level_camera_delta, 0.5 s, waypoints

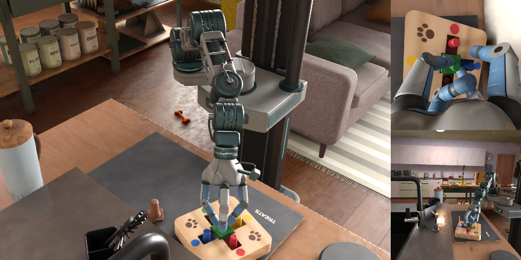R 71 840 760, -4 88 -48, -100 -2 5, 13, tips 0 -18 158, 48 0 158, 0 14 159, 23 0 98. Camera 1712, 0 59 81, 100 0 0

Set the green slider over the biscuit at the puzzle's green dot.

R499514503500500500487t500508497i500500500m500488494r500500500
